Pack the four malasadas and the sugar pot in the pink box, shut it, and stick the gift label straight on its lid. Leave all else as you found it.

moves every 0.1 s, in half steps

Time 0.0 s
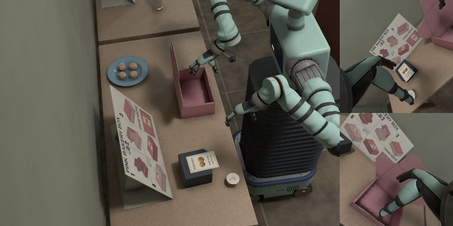C552 R522814549500600500401500488081t513490603i518589604m503590605e537756625 L552804479500600500599500512081t513510603i518411604m503411605e630794445

R503498503 L503496503
E490500
E465501
R501496501 E433502
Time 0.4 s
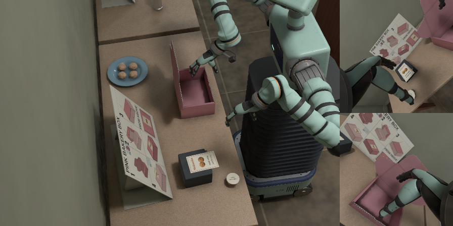C552 R523815549500600500401500488081t513490603i518589604m503590605e537756625 L552804479500600500599500512081t513510603i518411604m503411605e630793445

E403503
E387503
E389503
E409502
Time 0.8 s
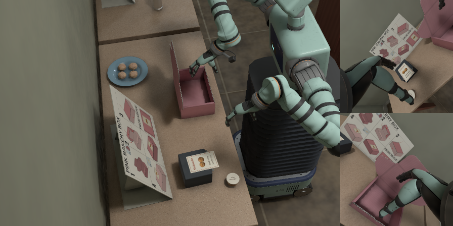C552 R522814549500600500401500488081t513490603i518589604m503590605e537756625 L552804479500600500599500512081t513510603i518411604m503411605e630793445

E442502
hold
hold
hold
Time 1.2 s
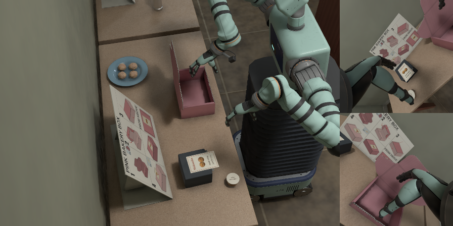C552 R523814549500600500401500488081t513490603i518589604m503590605e537756625 L552804479500600500599500512081t513510603i518411604m503411605e630794445

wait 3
L502498502
R500508504e509492495 L500508502e500506500
R500526502e515492492 L500524502e500520500
R500534502e513502492 L500532502e498534500
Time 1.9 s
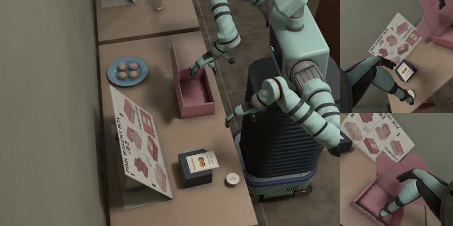C552 R522818549500600500401500488081t513490603i518589604m503590605e539754624 L552807479500600500599500512081t513510603i518411604m503411605e631796445

R502526502e513502492 L502526502e496534500
R504508502e517492494 L504510502
Re513488495 L506498503e504504500
hold
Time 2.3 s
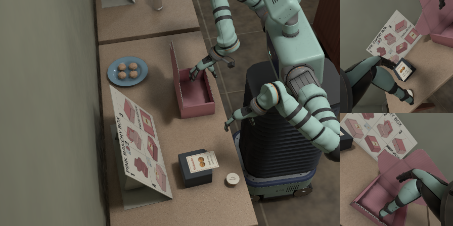C552 R522822549500600500401500488081t513490603i518589604m503590605e542753623 L552811479500600500599500512081t513510603i518411604m503411605e630801445

hold
hold
R498494504 L500500500
R490470515498504500500t500506501i500494501m500494500 L493512491505504505500
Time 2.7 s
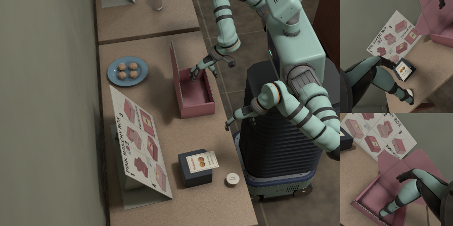C552 R522821549500600500401500488081t513490603i518589604m503590605e542753623 L552811479500600500599500512081t513510603i518411604m503411605e631800445

R485444526496508502500t500511501i500489501m500488500 L486526482511510509500
R480424536496512502500t500511501i500487501m500488500 L479536477513514512500
R473412541494514501500i500495500m500498500 L468540478515514512500
R466410544494514501500t500510501i500495501m500498500 L456538483515514512500
